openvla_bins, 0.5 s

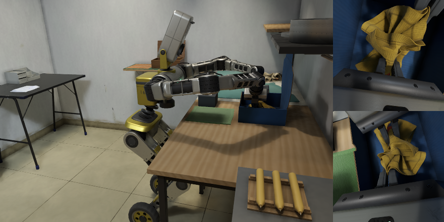R 481 -28 1403, 21 61 77, 95 8 -32, 4. L 539 -23 1482, 7 100 -2, -95 7 30, 15. Base. Camera 1307, -4 -94 -34

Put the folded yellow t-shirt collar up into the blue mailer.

121 131 133 128 128 128 0 121 133 131 135 128 142 20 128 128 128
